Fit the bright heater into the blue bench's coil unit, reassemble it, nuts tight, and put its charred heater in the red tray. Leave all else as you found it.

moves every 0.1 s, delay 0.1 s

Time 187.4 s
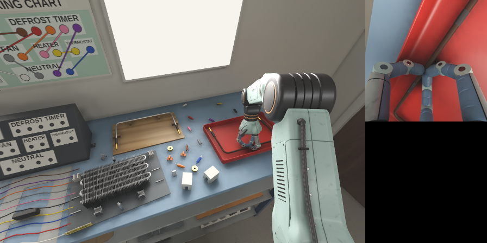C544 R584656366511593465473537589001t500488631i505505632m495505632e560549318

Rt500520484i477485471m523485471
R500499501t500506495i494495490m506494490
R500498501t500495501i509503500m491503500
R499495502t500494501i511504500m489504500
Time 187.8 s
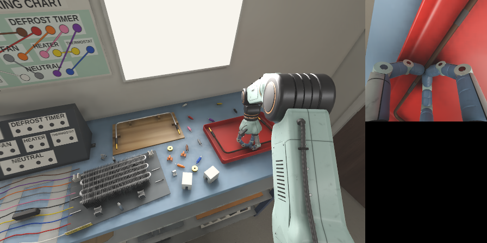C544 R584655367511593464473537589003t500487631i505505631m495506631e560549318

R499490503500499500500t500494502i509503502m490503502
R499479502500497500500i506503502
R497470502500492500500t500499500i502501501
R484470505499479500500
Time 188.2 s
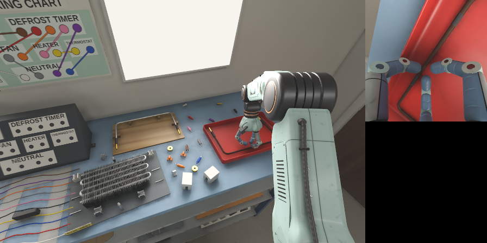C544 R583649367512593465470537588020t500481633i515509633m485509632e559546316

R468476510499468499500t500501500
R456486514499464499500
R451495516499465499500
R449501517499467499500
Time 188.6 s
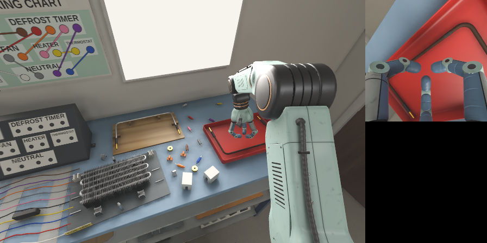C544 R570640373527592472435539565020t500482633i516509633m484509632e548542313

R448501518499467499500
R448500517500467499500
R450500516500468499500
R450500516500467499500
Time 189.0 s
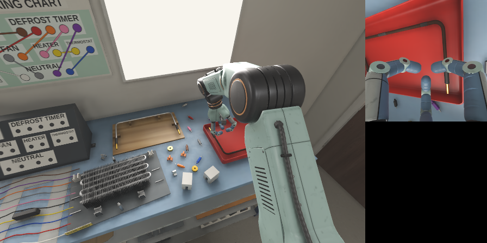C544 R548640381539591488412541526020t500482633i516509633m484509632e535543312

R450501516500467499500
R449500516501467499500
R450500517501467499500
R450500517501467499500
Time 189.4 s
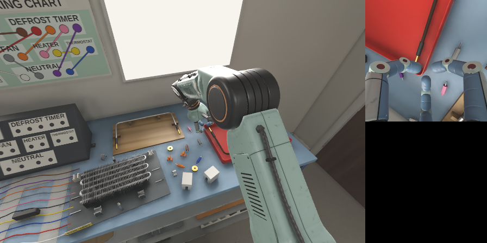C544 R526640389542590508411543481020t500482633i516509633m484509632e525545311

R451500516501467500500
R451500517501467500500
R451500517501467499500
R451500517502467500500
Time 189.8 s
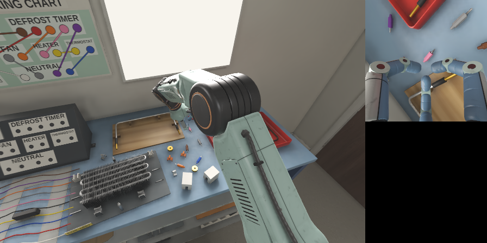C544 R505641398534590528431544442020t500482633i516509633m484509632e518548310

R451500517502467500500
R453499517502467500500
R452500517501467500500
R452500518502467500500
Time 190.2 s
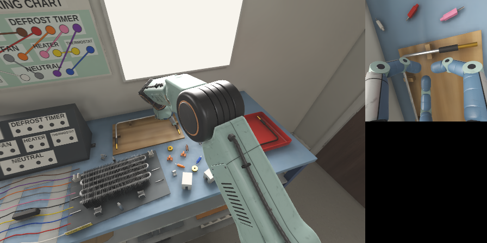C544 R484641406517589542468545417020t500482633i516509633m484509632e513552311

R452501518502467501500
R454501517502467501500
R460504516501470501500
R474512511501478501500
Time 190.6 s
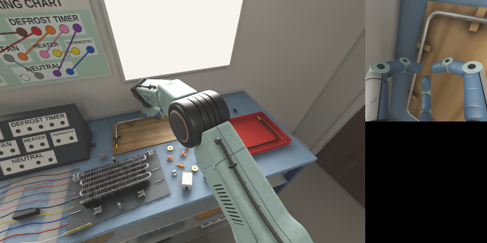C544 R463641414496588547510547412020t500482633i516509633m484509632e509562314

R490519506501486501500
R499513502501493501500
R501506500
hold
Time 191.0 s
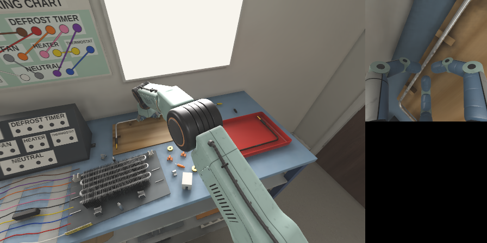C544 R458646416487588546526548416020t500482633i516509633m484509632e509565316

hold
R501505502
R502510504
R501513505
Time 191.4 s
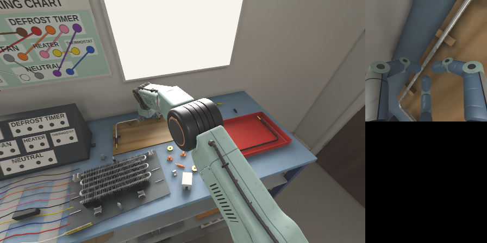C544 R458648416486588546526548416020t500482633i516509633m484509632e509567317

R499511505
R499509505
R499506504
hold
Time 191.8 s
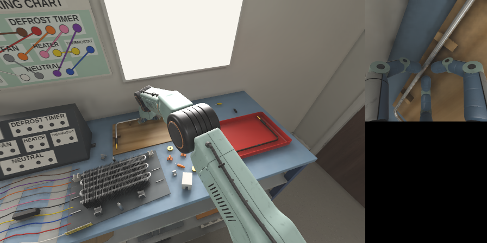C544 R458652419486588546526548416020t500482633i516509633m484509632e508571318

hold
hold
R500500500
Rt500505500i495497500m504498500
hold
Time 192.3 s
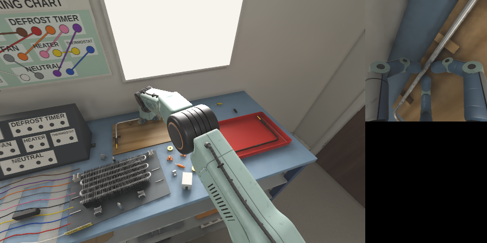C544 R458653419486588546526548416020t500482633i515509633m484509632e508572318

Rt500505500m504498500
Rt500499500i495497500m504498500
Ri495497499m504497500
Ri495497499m504497500
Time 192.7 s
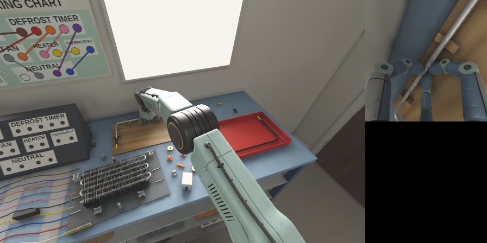C544 R458653419486588546526548416011t500485633i510506634m489507633e508572318

Ri495497499m505497500
Ri496497500m505497500
Rt500502499i499499499m503498499
Rt500504498i497498497m503498497
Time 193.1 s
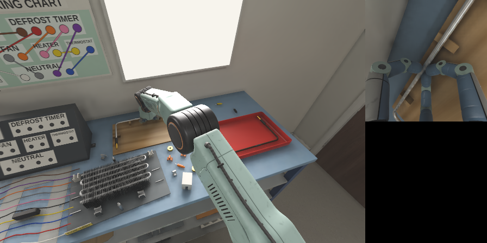C544 R458653419486588546526548416005t500484633i506504633m493504633e508572318

Rt500505497i496497495m504498495
Rt500505497
Ri495497497m505497497
Rt500505498
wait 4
R500499500
R500497500
R499494500
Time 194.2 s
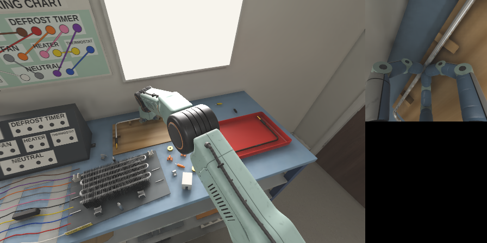C544 R458652419486588546526548416004t500485633i506504633m493504633e508571318

R500493500
R500493499
R500492499499500500500
R500490499
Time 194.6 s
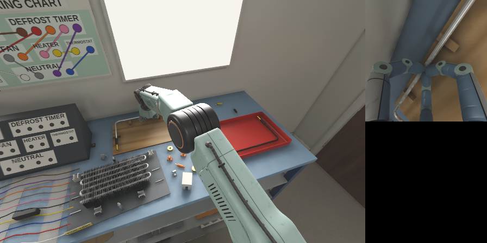C544 R458649418486588545526547416004t500486633i506504633m493504633e508570318

R501488498
R501485496499500500500
R501482495
R502482495499500499500
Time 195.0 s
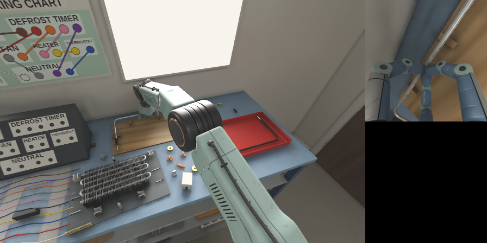C544 R458643417486588545526547415004t500486633i506504633m493504633e509566316

R502481494498500499500
R502482492497500499500
R503481492497500499500
R503483491497500499500
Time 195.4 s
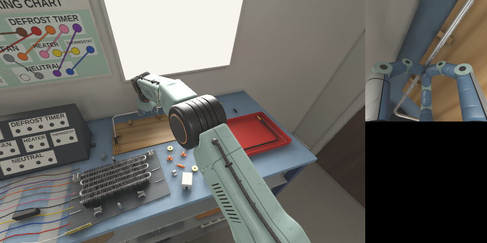C544 R459634413488590541526543414004t500486633i506505633m493504634e510561314

R503483491497500499500
R503484491497500499500
R503485491497500499500
R503487491496500499500
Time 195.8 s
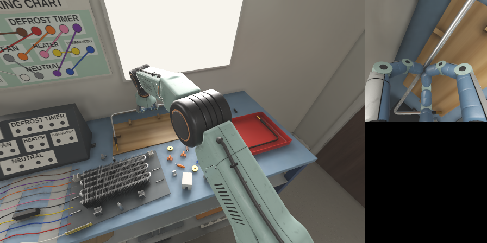C544 R460628410488592538527540412004t500486633i506505633m493504634e511556312

R503489491496500499500
R502490492496500499500
R502491492497500499500
R502493494497500499500
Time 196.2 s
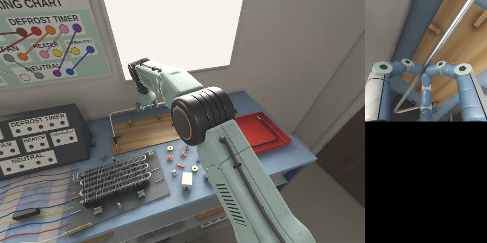C544 R461624406490594533527534410004t500486633i506505633m493505634e512554311

R502495495498500499500
hold
R500499499
R500499500499500500500
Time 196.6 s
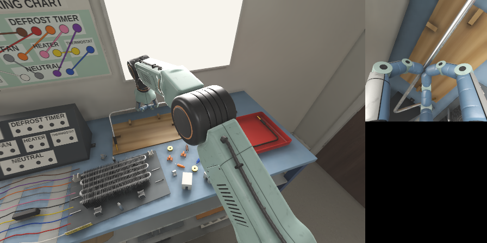C544 R462623405490595531528533410004t500486633i506505633m493505634e512554311

hold
hold
Rt500506496i492494493m508495493
Rt500514490i483489483m517490483
Ri483489482m517489482
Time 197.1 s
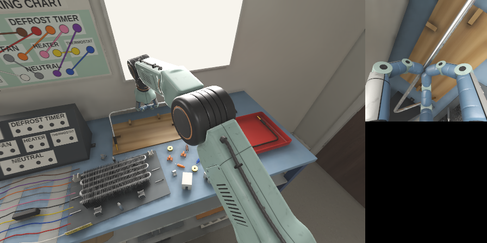C544 R462623405490595530528532409003t500486632i505505633m494505633e512554311

Rt500515490i482488482m518489482
Ri482488481m518488481
Rt500515489i481487481m519488481
Rt500516489i481487480m519488480
Rt500516488i480487479m520487479
Ri480486478m520487478
Rt500517487m521487477
Ri479486477m521486477
Rt500518486i478485476m522486476
Ri478485475m522486475
Rm523486474
Rt500519485i477485474m523485474
Ri477484473m524485473
Rt500520484i476484472m524485472
Ri476484471m524485471
R500498500t500521483i476484470m525484470
R500496499i475484469
R501491498t500521482m526484468
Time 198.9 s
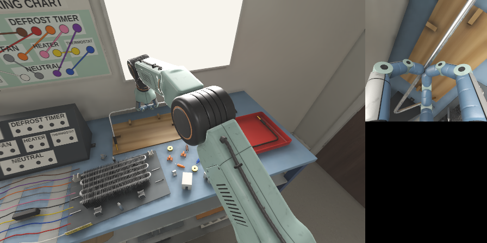C544 R462622405490595530528532409002t500487632i505505633m494505633e512554311

R502486496499500499500i474483468
R503480493497500499500t500522481i474483467m526483467
R503478489496501499500i474483466m527483466
R505480484494505498500t500522480i473482465m527483465
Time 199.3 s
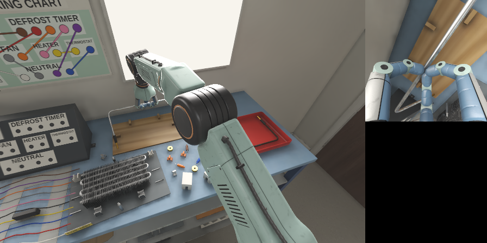C544 R463616402491596528528529409002t500488632i504505633m494505633e512551309

R506484480491510497500t500523480i473482464m527483464
R508488476489513498500t500523479
R508492474489514498500i472482463m528482463
R508494474489514498500i472482462m528482462
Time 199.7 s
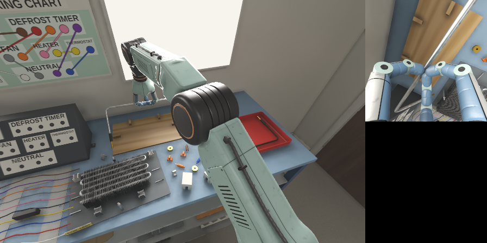C544 R466609391498599515511515402002t500488632i504505633m494505633e512549308

R506496477490513499500t500524478i472481461m529482461
R504498481492514500500t500524477i472481460m529482460
R503499483494515500500t500525477i471481459m529482459
R502500483495517500500t500525476i471481458
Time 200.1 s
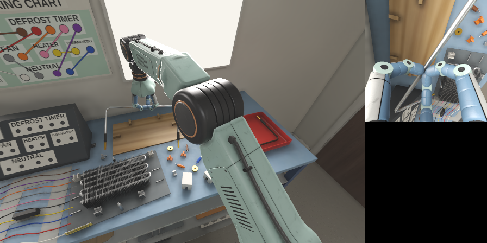C544 R467608383500600505493505400002t500488632i504505633m494505633e513546306

R501501483496518501500m530481458
R501501484496519501500t500525475i471481456m530481456
R502502484496519501500
R501502484496519501500t500526475i470480455m530481455
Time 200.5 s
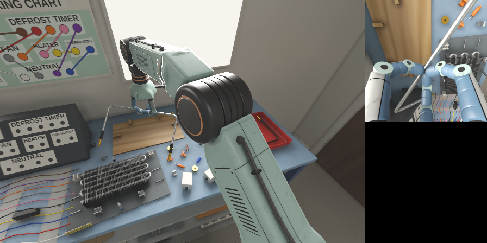C544 R468609376500600499466499406001t500488632i504505633m494505633e515542303

R501502484496518502500
R501502483496518502500
R501502484497518502500
R501502484497518502500
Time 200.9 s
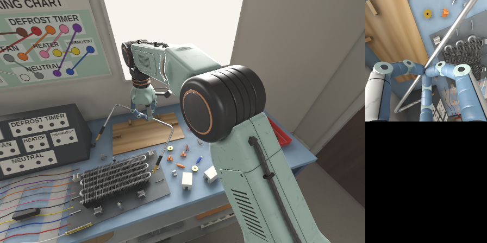C544 R468610369496600495442493419001t500488632i504505633m494505633e518537299

R501501484497519502500
R501502483497519503500
R501502483497518503500
R501502483497518503500
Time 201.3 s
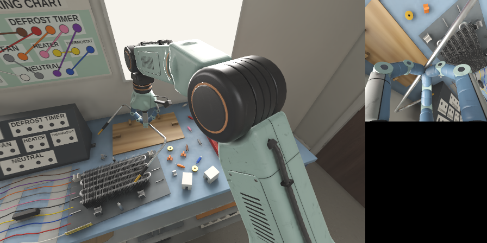C544 R468611361491599493422488439001t500488632i504505633m494505633e521531294

R501502484498519503500
R501502484498519504500
R501501483498518504500
R501501483499518503500
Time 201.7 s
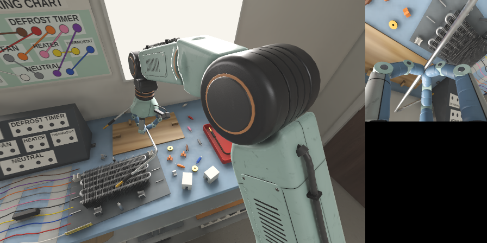C544 R468612354484598493409483463001t500488632i504505633m494505633e525525288

R501502484499518503500
R501502483499519504500
R501502483499519504500
R501502483499518504500
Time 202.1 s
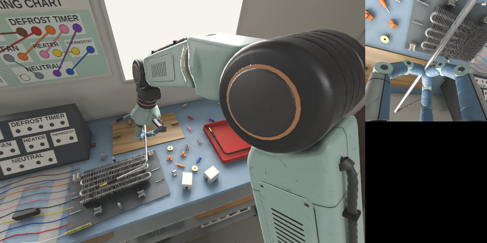C544 R468613347478597498403478490001t500488632i504505633m494505633e529520281

R501502483500518504500
R501502483500519504500
R501502483500519504500
R501502483500518503500
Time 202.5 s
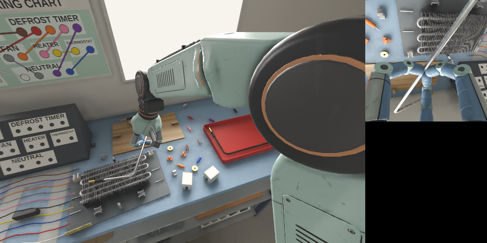C544 R468614340473596505406472517001t500488632i504505633m494505633e534516274

R501502483501518503500
R500502483501518504500
R500502482501518504500
R500502482502518503500
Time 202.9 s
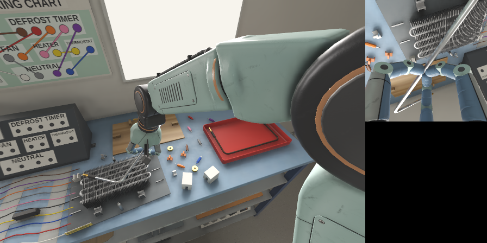C544 R468615333470594514415467541001t500488632i504505633m494505633e538513267

R501502482502519503500
R501502483502519503500
R500502483502518503500
R500502483502519503500
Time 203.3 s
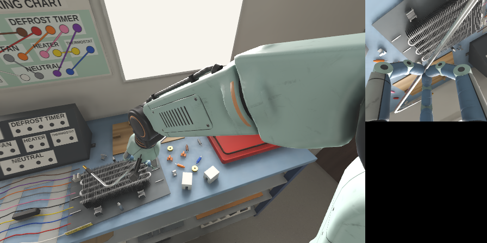C544 R468616326472593526431462562001t500488632i504505633m494505633e542511261

R500502483502518503500
R500501490501511502500
R500500497
R500500500500501500500
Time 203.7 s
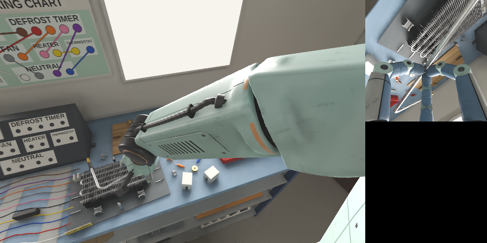C544 R468617321475591533446459573001t500488632i504505633m494505633e543510260

hold
hold
R500501493501508500500
R500502485502516501500
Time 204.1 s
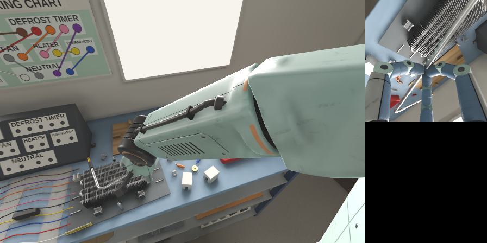C544 R468617320476591534447459574001t500488632i504505633m494505633e543510259

R500502482503518502500
R500502484503517502500
R500501491502511501500
hold
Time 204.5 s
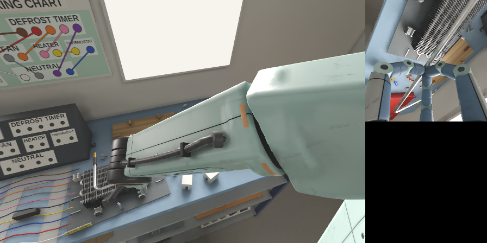C544 R468618314483589543468454583001t500488632i504505633m494505633e543510259

hold
hold
B500502500
R500500499 B500507500
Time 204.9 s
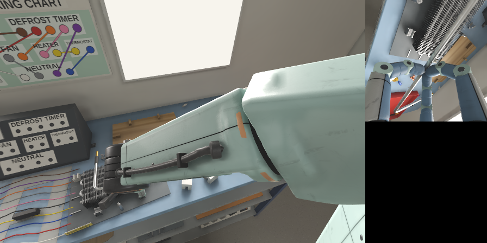C544 R468618314484589543469454583001t500488632i504505633m494505633e542510259

B500514500
B500522500
B500527500
B500531500
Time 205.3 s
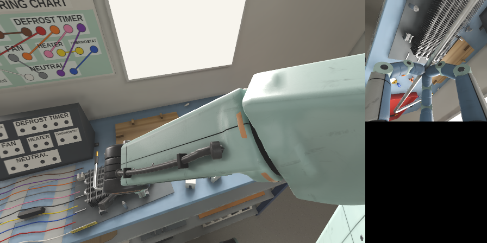C544 R468618313484589543469454583001t500488632i504505633m494505633e541510258

B500533500
B500533500
B500530501
B500526501
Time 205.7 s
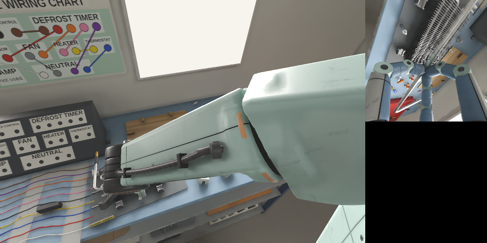C544 R468618313484589543469454583001t500488632i504505633m494505633e541510258

B500520500
B500514500
hold
hold
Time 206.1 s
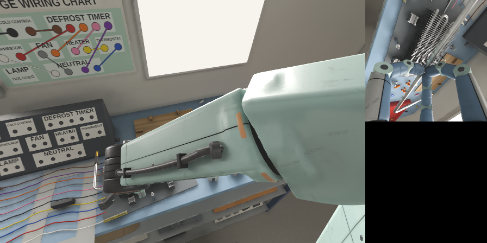C544 R468618313484589543469454583001t500488632i504505633m494505633e543510259

R502499501
hold
hold
hold
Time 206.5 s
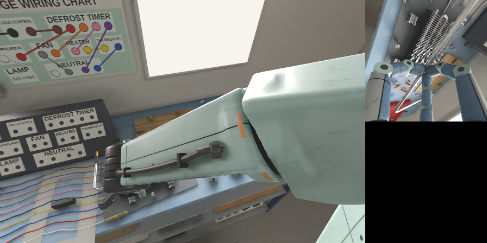C544 R468618313484589543469454583001t500488632i504505633m494505633e542510259

hold
R500508500
R500518499
R500526499
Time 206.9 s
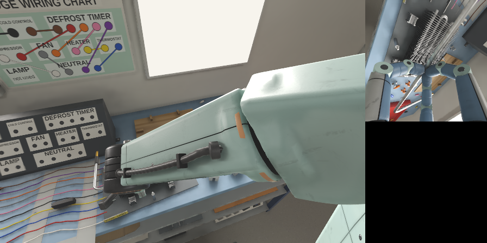C544 R468620313484589543469454583001t500488632i504505633m494505633e540511260

R500530499
R500529499
R500527499
R501523499
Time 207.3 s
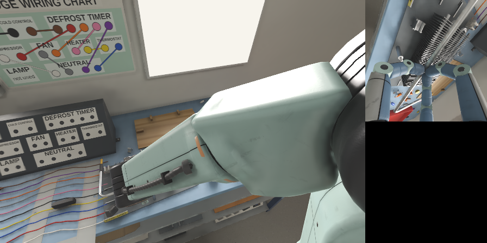C544 R468633313484589543469454583001t500488632i504505633m494505633e532513265

R501518500
R500509500
R500502500
hold
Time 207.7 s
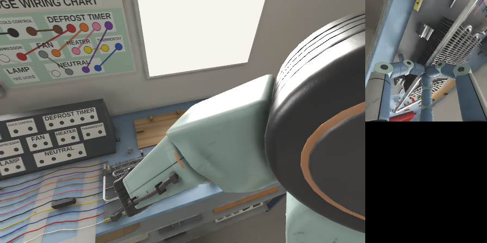C544 R468639313484589543469454583001t500488632i504505633m494505633e528515267

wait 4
R501499501
hold
hold
hold
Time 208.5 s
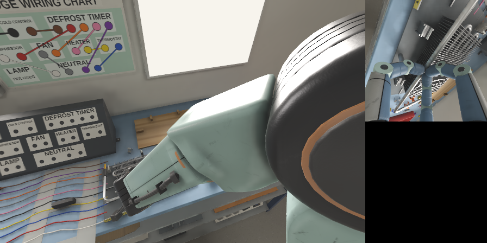C544 R468639313484589543469454583001t500488632i504505633m494505633e528515267

R499502500
R499505500
R500506500
R500507499
R500507499
